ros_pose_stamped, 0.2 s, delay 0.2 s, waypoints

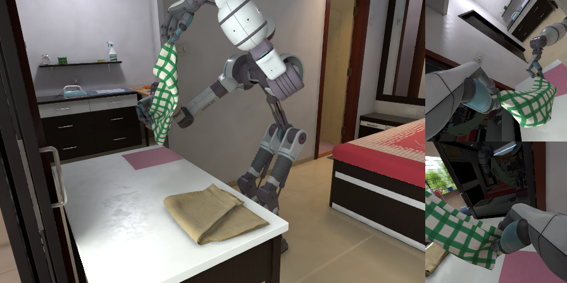R 795 37 1074, 8 77 -63, 99 -3 10, 0, tips 21 49 154, 29 65 156, 5 61 154. L 787 298 1429, 46 -8 -89, -25 94 -22, 0, tips 19 -48 154, 31 -64 155, 8 -62 155. Base. Camera 1290 1363 1394, -51 -81 -30, -84 54 -3
right_pose: {position: {x: 0.7948, y: 0.0373, z: 1.0744}, orientation: {x: -0.632, y: -0.646, z: -0.336, w: 0.265}}
right_gripper: {position: 0.0000}
right_thumb: {thumb_x: 0.0210, thumb_y: 0.0490, thumb_z: 0.1543}
right_index: {index_x: 0.0293, index_y: 0.0647, index_z: 0.1555}
right_middle: {middle_x: 0.0050, middle_y: 0.0607, middle_z: 0.1538}
left_pose: {position: {x: 0.7874, y: 0.2976, z: 1.4287}, orientation: {x: -0.151, y: 0.959, z: -0.077, w: 0.226}}
left_gripper: {position: 0.0000}
left_thumb: {thumb_x: 0.0192, thumb_y: -0.0484, thumb_z: 0.1539}
left_index: {index_x: 0.0312, index_y: -0.0637, index_z: 0.1552}
left_middle: {middle_x: 0.0078, middle_y: -0.0622, middle_z: 0.1552}
base: {forward: 0.0000, left: 0.0000, turn_left: 0.000}

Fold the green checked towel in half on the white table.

right_pose: {position: {x: 0.8165, y: 0.0136, z: 1.0781}, orientation: {x: -0.636, y: -0.663, z: -0.316, w: 0.237}}
right_thumb: {thumb_x: 0.0257, thumb_y: 0.0888, thumb_z: 0.1357}
right_index: {index_x: 0.0283, index_y: 0.0378, index_z: 0.1432}
right_middle: {middle_x: 0.0066, middle_y: 0.0508, middle_z: 0.1479}
left_pose: {position: {x: 0.8133, y: 0.3258, z: 1.3811}, orientation: {x: -0.266, y: 0.947, z: -0.074, w: 0.166}}
left_thumb: {thumb_x: 0.0256, thumb_y: -0.0869, thumb_z: 0.1358}
left_index: {index_x: 0.0280, index_y: -0.0385, index_z: 0.1428}
left_middle: {middle_x: 0.0070, middle_y: -0.0499, middle_z: 0.1480}
base: {forward: -0.0002, left: -0.0003, turn_left: 0.000}
